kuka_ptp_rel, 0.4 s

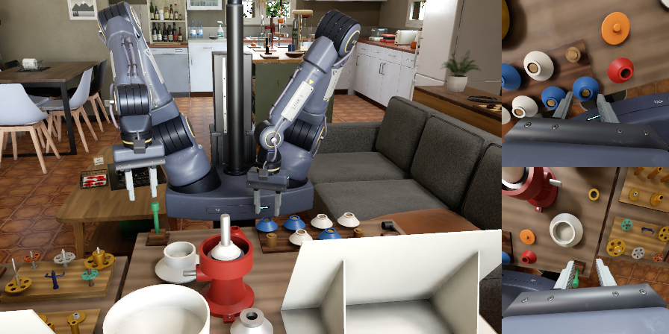R joints 0 6 0 115 -23 62 -4, 362 -260 203, 0 0 -100, 27 -96 0, 40. L joints -23 30 17 139 -46 34 60, 239 63 75, 0 0 -100, -39 -92 0, 45. Torso joints 468. Base. Camera 1280 -121 614, -93 12 -36, 13 99 0

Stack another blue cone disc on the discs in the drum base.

R: PTP_REL {A1 -0.03, A2 -0.07, A3 0.02, A4 -0.01, A5 0.01, A6 0.08, A7 0.01}
L: PTP_REL {A1 -1.05, A2 4.16, A3 -2.52, A4 0.38, A5 -6.50, A6 -3.41, A7 5.76}
